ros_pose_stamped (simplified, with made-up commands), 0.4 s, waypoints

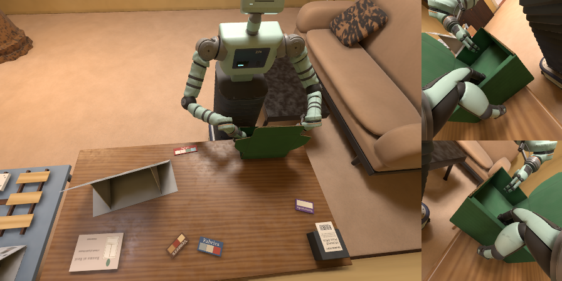R 429 -77 807, 0 0 -100, 15 99 0, 35, tips 13 15 104, 18 63 105, 4 63 105. L 441 190 807, 0 0 -100, -6 100 0, 35, tips 13 -16 104, 18 -63 106, 4 -63 105. Base. Camera 1025 -322 1769, -54 7 -84, 10 99 2
right_pose: {position: {x: 0.4290, y: -0.0772, z: 0.8074}, orientation: {x: -0.074, y: -0.997, z: 0.001, w: 0.001}}
right_gripper: {position: 0.0353}
right_thumb: {thumb_x: 0.0126, thumb_y: 0.0151, thumb_z: 0.1043}
right_index: {index_x: 0.0175, index_y: 0.0627, index_z: 0.1051}
right_middle: {middle_x: 0.0040, middle_y: 0.0633, middle_z: 0.1052}
left_pose: {position: {x: 0.4411, y: 0.1903, z: 0.8069}, orientation: {x: 0.028, y: -1.000, z: 0.002, w: 0.001}}
left_gripper: {position: 0.0351}
left_thumb: {thumb_x: 0.0129, thumb_y: -0.0155, thumb_z: 0.1041}
left_index: {index_x: 0.0176, index_y: -0.0634, index_z: 0.1057}
left_middle: {middle_x: 0.0036, middle_y: -0.0631, middle_z: 0.1053}
base: {forward: 0.0000, left: 0.0000, turn_left: 0.000}

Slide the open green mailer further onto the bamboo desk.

right_pose: {position: {x: 0.4286, y: -0.0843, z: 0.8070}, orientation: {x: -0.074, y: -0.997, z: 0.001, w: 0.001}}
right_gripper: {position: 0.0349}
right_thumb: {thumb_x: 0.0129, thumb_y: 0.0155, thumb_z: 0.1036}
right_index: {index_x: 0.0175, index_y: 0.0626, index_z: 0.1051}
right_middle: {middle_x: 0.0040, middle_y: 0.0636, middle_z: 0.1045}
left_pose: {position: {x: 0.4420, y: 0.1979, z: 0.8070}, orientation: {x: 0.028, y: -1.000, z: 0.002, w: 0.001}}
left_gripper: {position: 0.0354}
left_thumb: {thumb_x: 0.0130, thumb_y: -0.0153, thumb_z: 0.1041}
left_index: {index_x: 0.0176, index_y: -0.0631, index_z: 0.1052}
left_middle: {middle_x: 0.0036, middle_y: -0.0633, middle_z: 0.1053}
